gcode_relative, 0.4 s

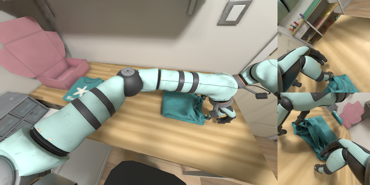R 551 -236 35, 0 5 -100, -7 100 4, 31, tips 13 18 104, 18 61 105, 3 61 105. L 431 -237 35, 0 11 -99, -1 99 11, 31, tips 13 -17 104, 18 -61 105, 3 -61 106. Base. Camera 178 21 443, 62 21 -76, 26 -96 -5

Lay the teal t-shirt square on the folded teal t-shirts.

T1 G91 G1 X3.2 Y-6.0 Z24.0 A-1.7 B0.1 C0.4 S34.7
T1 M100 (thumb) -0.1 -1.6 0.0
T1 M100 (index) 0.0 1.1 0.0
T1 M100 (middle) 0.0 2.0 0.1
T2 G91 G1 X-0.8 Y-5.9 Z24.5 A-3.4 B-0.2 C6.9 S35.4
T2 M100 (thumb) -0.2 1.6 0.0
T2 M100 (index) 0.0 -2.0 0.0
T2 M100 (middle) 0.0 -2.1 0.0
